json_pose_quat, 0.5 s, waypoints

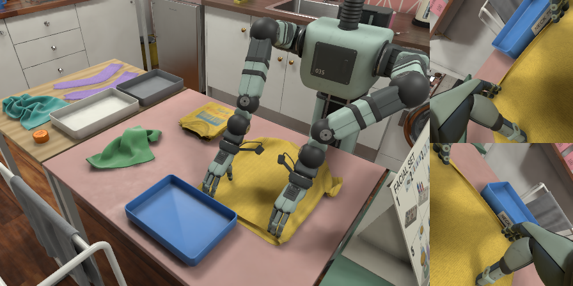R 634 -97 812, 2 0 -100, 100 -1 2, 81, tips 13 -11 103, 18 89 104, 3 91 105, -11 90 102. L 634 116 813, 2 -1 -100, -100 1 -2, 81, tips 13 11 103, 18 -89 104, 4 -91 105, -11 -90 102. Base. Camera 1234 357 1534, -63 -50 -59, -62 78 0
{"right": {"position": [0.634, -0.097, 0.812], "rotation": [0.007, 0.710, 0.704, 0.004], "gripper": 0.081, "thumb": [0.013, -0.011, 0.103], "index": [0.018, 0.089, 0.104], "middle": [0.003, 0.091, 0.105], "ring": [-0.011, 0.090, 0.102]}, "left": {"position": [0.634, 0.116, 0.813], "rotation": [0.005, -0.705, 0.709, -0.009], "gripper": 0.081, "thumb": [0.013, 0.011, 0.103], "index": [0.018, -0.089, 0.104], "middle": [0.004, -0.091, 0.105], "ring": [-0.011, -0.090, 0.102]}, "base": [0.000, 0.000, 0.000]}

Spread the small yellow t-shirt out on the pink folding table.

{"right": {"position": [0.635, -0.097, 0.812], "rotation": [0.006, 0.710, 0.704, 0.004], "thumb": [0.012, -0.009, 0.104], "index": [0.018, 0.090, 0.104], "middle": [0.003, 0.088, 0.106]}, "left": {"position": [0.649, 0.115, 0.813], "rotation": [0.004, -0.708, 0.707, -0.008], "thumb": [0.013, 0.010, 0.103], "middle": [0.004, -0.089, 0.105]}}
